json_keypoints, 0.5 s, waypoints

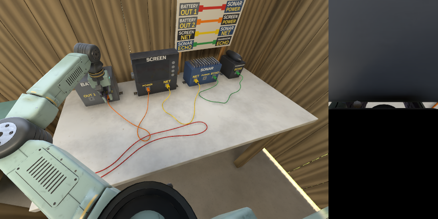R 825 111 863, 8 0 -100, 0 -100 0, 14. Base. Head -17 47. Camera 233 -24 1321, 66 -20 -73, -30 -95 0
{"arm": {"points": [814.7, 111.3, 982.4, 824.7, 127.6, 862.7, 824.8, 94.0, 862.9]}, "base": [0.0, 0.0, 0.000], "head": [-0.301, 0.812]}

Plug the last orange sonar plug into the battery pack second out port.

{"arm": {"points": [814.5, 111.1, 982.5, 824.6, 136.8, 862.9, 824.8, 85.0, 863.0]}, "base": [0.1, -0.4, 0.000]}
